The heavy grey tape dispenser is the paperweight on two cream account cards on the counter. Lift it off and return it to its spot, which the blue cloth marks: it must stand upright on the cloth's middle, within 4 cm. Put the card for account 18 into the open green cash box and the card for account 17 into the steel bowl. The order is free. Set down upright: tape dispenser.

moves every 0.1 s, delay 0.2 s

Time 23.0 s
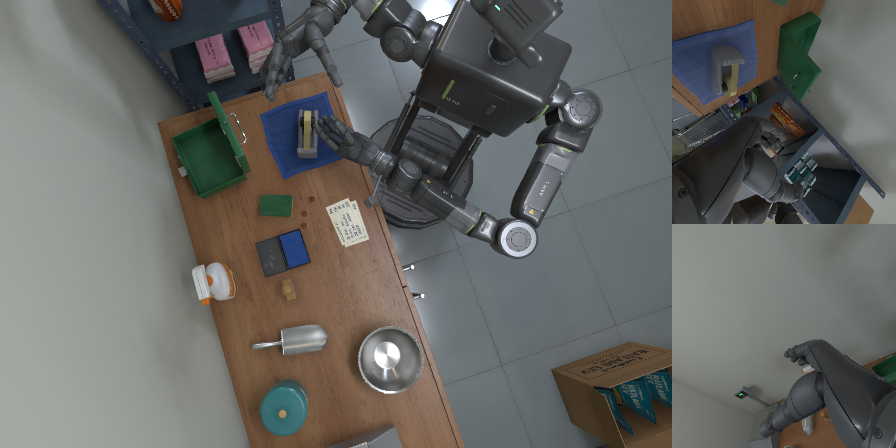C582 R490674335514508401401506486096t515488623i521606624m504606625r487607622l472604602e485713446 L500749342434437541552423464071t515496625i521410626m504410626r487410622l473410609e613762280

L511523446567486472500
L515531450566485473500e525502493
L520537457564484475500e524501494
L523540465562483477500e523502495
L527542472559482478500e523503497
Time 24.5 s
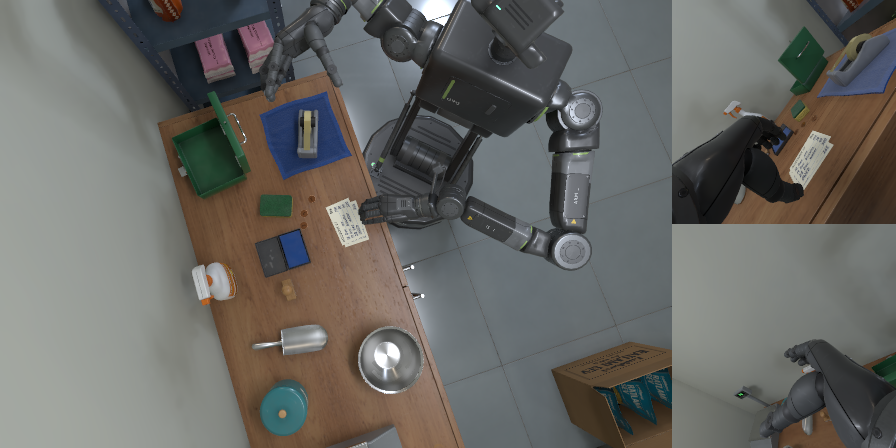C582 R490674335514508401401506486096t515488623i521606624m504606625r487607622l472604602e485713446 L535801302461591486592538492071t515496625i521410626m504410626r487410622l473410609e648767274

L508504502507495496500
L504501501503498498500
hold
hold
hold
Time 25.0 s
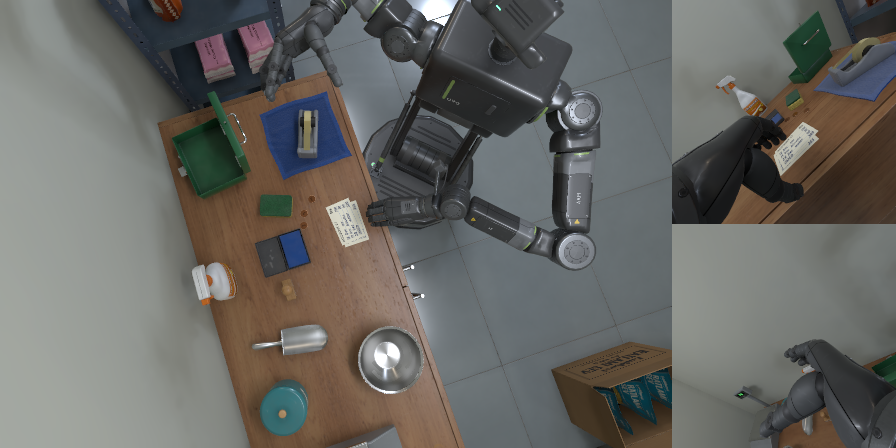C582 R490674336514508401401506486096t515488623i521606624m504606625r487607622l472604602e485713446 L540805304469595498595531506071t515496625i521410626m504410626r487410622l473410609e650768274

Lt508495501i501495499m500499500
Lt537475497i502478494m500488500r500494500l499497499
Lt554450483i504464487m500466497r498478497l496490496
Lt546430464i505457476m500446483r496458486l491479488
Lt509424454i504472481m501456481r496455479l490476484
Lt485444463i502486488m501472481r497469481l491479483
Lt480472482i501492492m500488489r498487488
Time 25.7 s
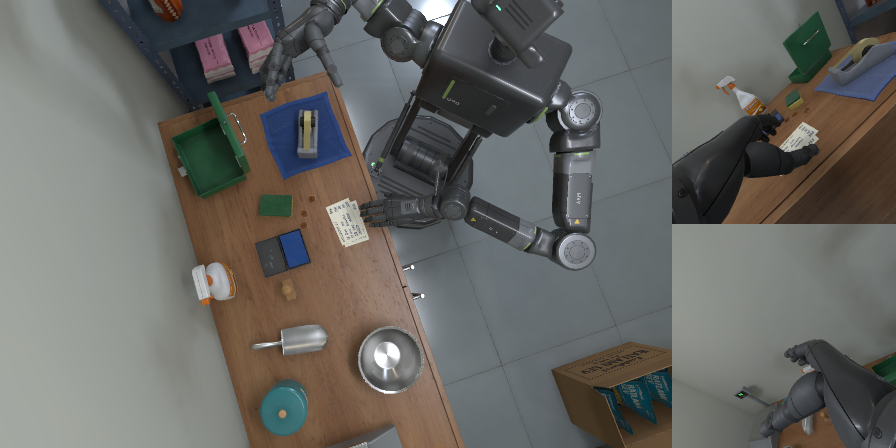C582 R490674335514508401401506486096t515488623i521606624m504606625r487607622l472604602e485713446 L540804304469595498595531506060t570451610i525375613m504376623r486388619l469400605e650767274

Lt488492497m500494494r499495494
Lt496498500l499498497
L498507499l500498497
L495517498501500499500l500498497
L490530497501500497500
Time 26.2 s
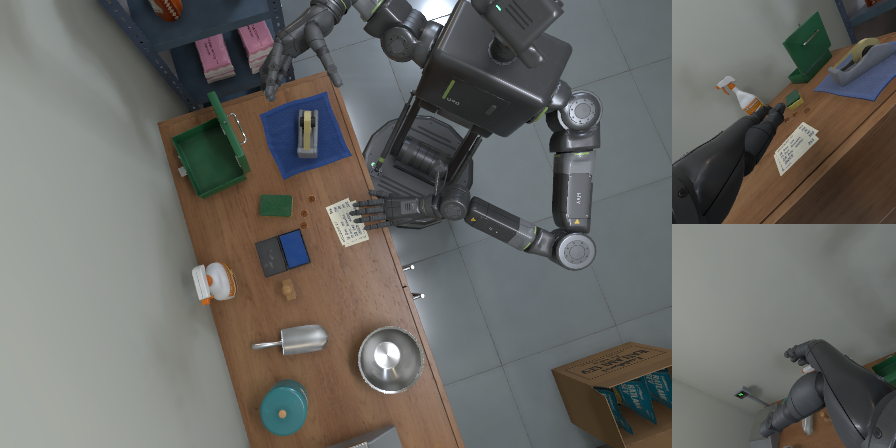C582 R490674335514508401401506486096t515488623i521606624m504606625r487607622l472604602e485713446 L540804304469595498595531506030t556397575i527357597m504347602r482355598l460379588e650767274

L485541496500500496500
L484544496500500496500t501500500
L487541496500500497500e484517507
L492533497500500498500t501500500e490513506
L497525499t499500500e495512505
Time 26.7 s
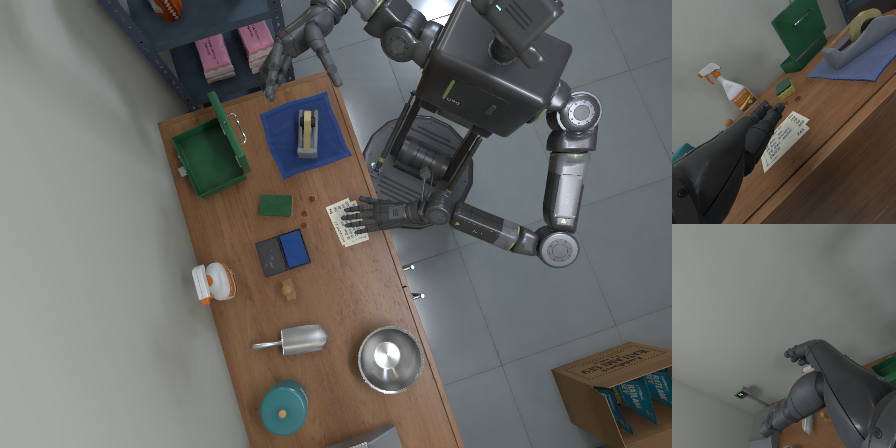C582 R490674336514508401401506486096t515488623i521606624m504606625r487607622l472604602e485713446 L534821303474597499596526506029t556396575i527357597m504347602r482355597l461380588e644775276

L500514499
L501506500t499500500
hold
hold
hold
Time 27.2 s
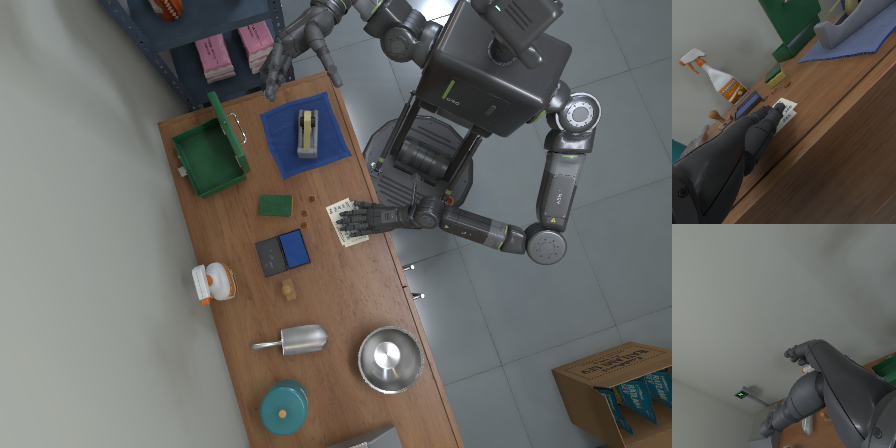C582 R490674335514508401401506486096t515488623i521606624m504606625r487607622l472604602e485713446 L532832302476597499597524506029t555396575i527357597m504347602r482355597l461379588e641780278

L501500499
L501502499
L501504499
L501505500
L501504500
L501504500
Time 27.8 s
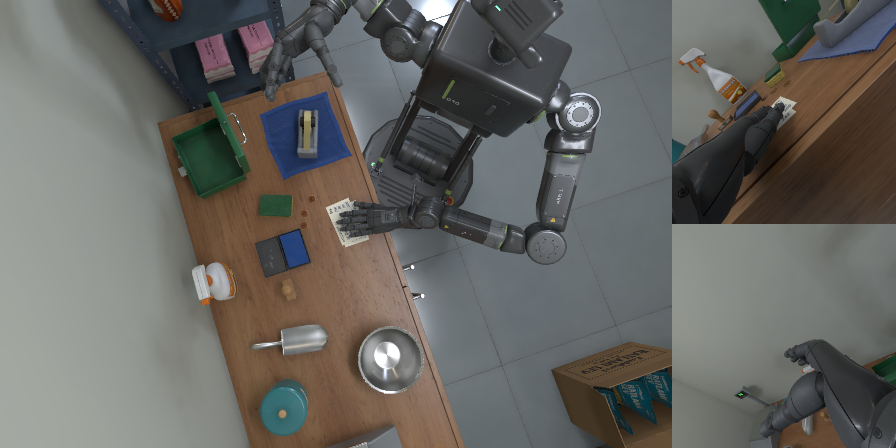C582 R490674335514508401401506486096t515488623i521606624m504606625r487607622l472604602e485713446 L532833302476597499597524506029t555396575i527357597m504347602r482355597l461379588e641781279

L501499499
hold
Lm500502502
Lm500502502
hold
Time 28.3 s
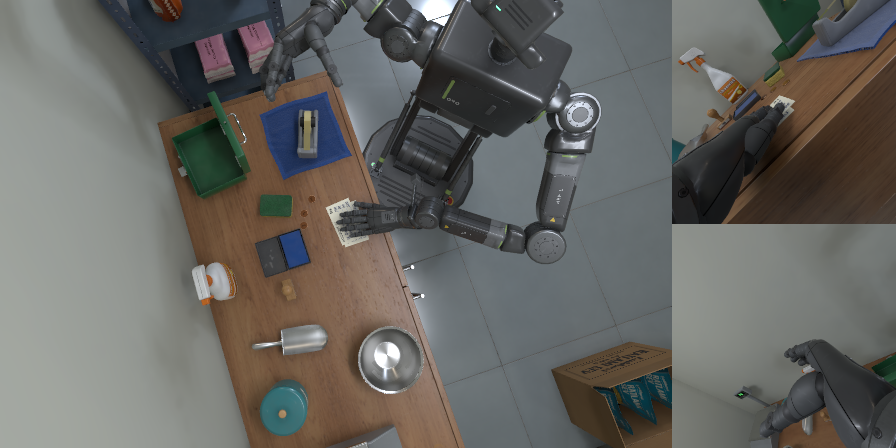C582 R490674336514508401401506486096t515488623i521606624m504606625r487607622l472604602e485713446 L532834302476597498597524506030t555396575i527356597m504346601r482355597l461379588e642781279

hold
L501501500
L502502501500499500500
L509501503m500502502
L519500506m500502503
L530500509
L537500512m500503504
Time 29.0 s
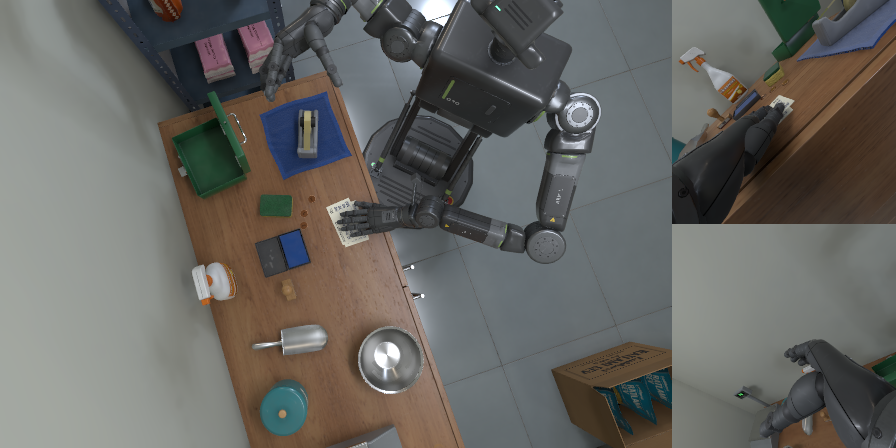C582 R490674335514508401401506486096t515488623i521606624m504606625r487607622l472604602e485713446 L533834303475597498597525507030t555396575i527356597m504346600r482355597l461379588e643782280

L541500513
L540501513m500502503
L533501511
L524500508m500503503
L513500504m500505506
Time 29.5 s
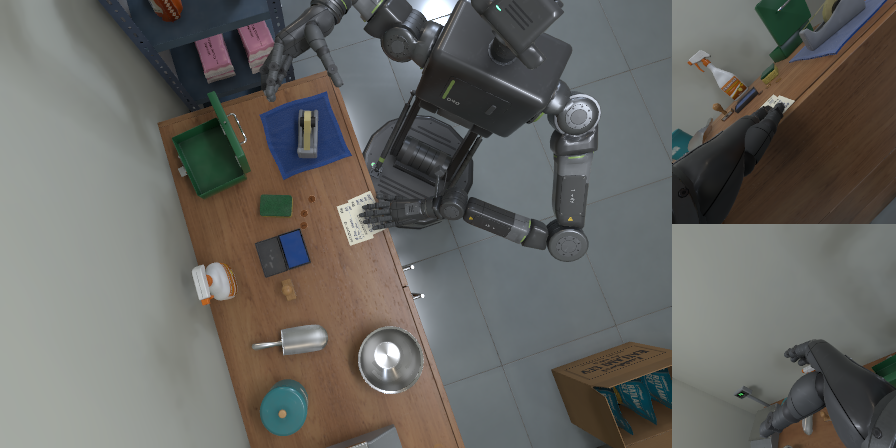C582 R491674336514508401401506486096t515488623i521606624m504606625r487607622l472604602e485713446 L551834308475597498597525507030t555396575i527356597m504346601r482355597l461379588e660785282

Lm500505505
Lm501503503
Lm501502502
Lm501501500
L501498499501500501500m500501500
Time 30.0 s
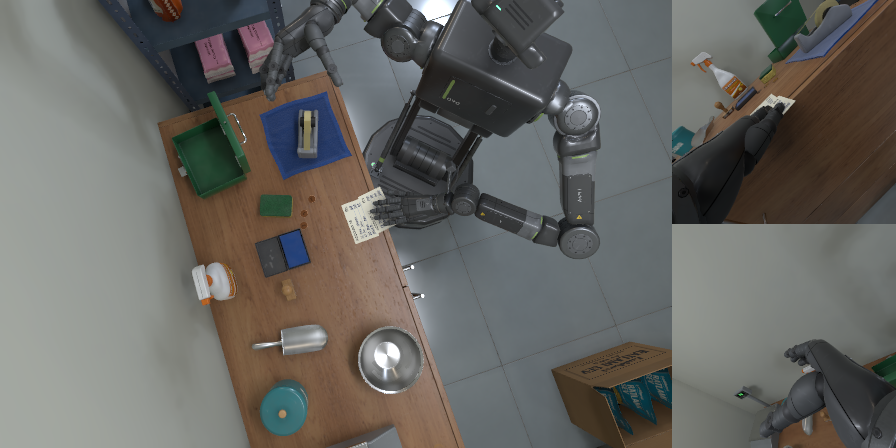C582 R490674336514508401401506486096t515488623i521606624m504606625r487607622l472604602e485713446 L557834311475597498596525507029t555396575i527356597m504348604r482355597l461379587e666785283

L501491499500500504500m500501499
L500486499500500509500m500500498
L498486500499500514500m500497496
L497488500499500517500m500496495l499498497
L496489500499500518500l499497496
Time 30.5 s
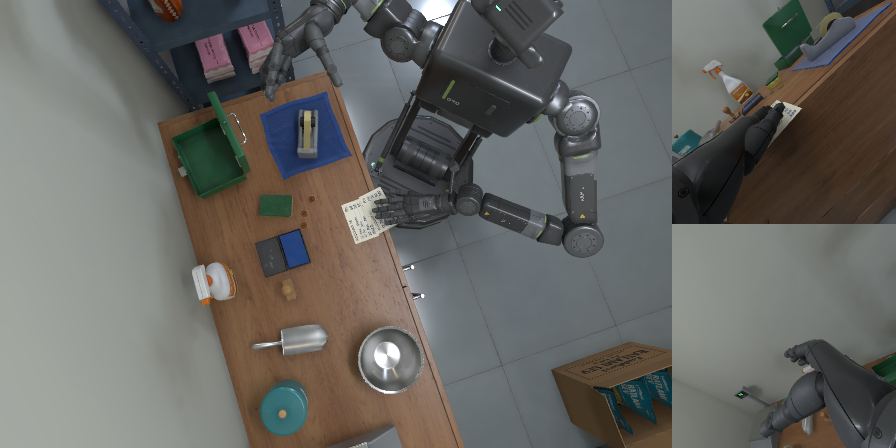C582 R490674336514508401401506486096t515488623i521606624m504606625r487607622l472604602e485713446 L557830311466594498594534507028t555396575i527356597m504351607r482355597l461378587e669786284

L496491499499500516500
L497494500499500512500
L498496499499500508500l500499498
Ll500499498
hold
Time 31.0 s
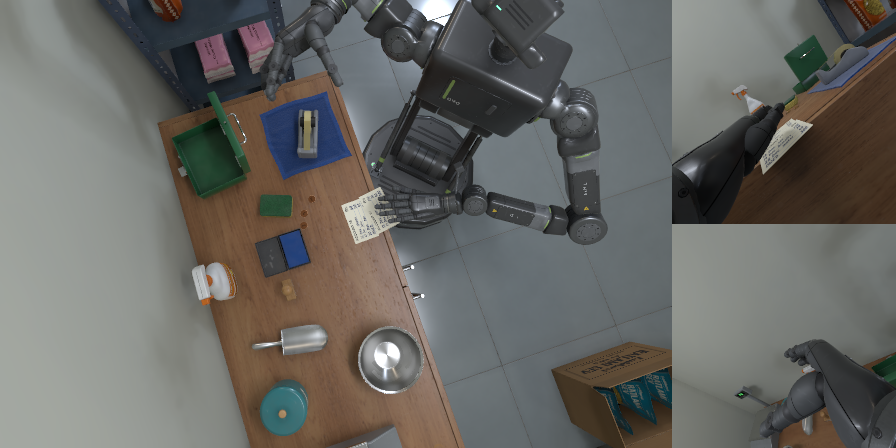C582 R491674336514508401401506486096t515488623i521606624m504606625r487607622l472604602e485713446 L554825311443582496582557506028t555396575i527356597m504350606r482355597l460377585e677795294

Ll500498498
Ll499498497
Ll499499498
Ll499498498
Ll500499498
Ll500498498
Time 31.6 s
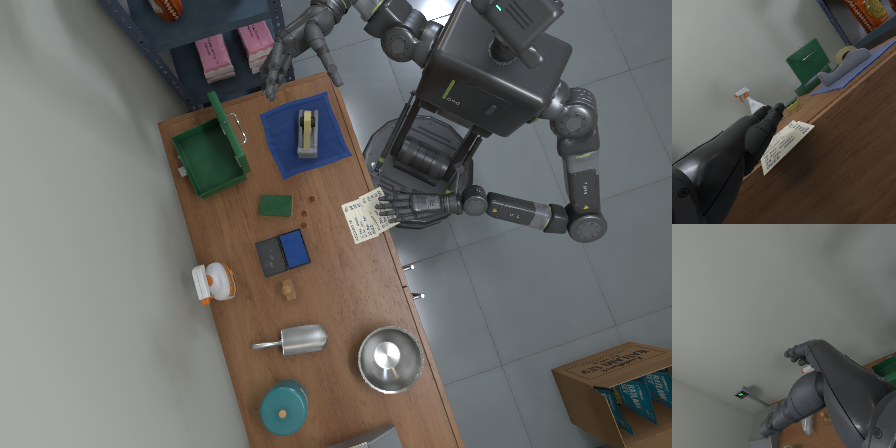C582 R491674336514508401401506486096t515488623i521606624m504606625r487607622l472604602e485713446 L554825311441581496581559506028t555396575i527356597m504350606r482355597l460378586e678796296

L500500499l500501500
hold
hold
hold
Lt503502501i499502502
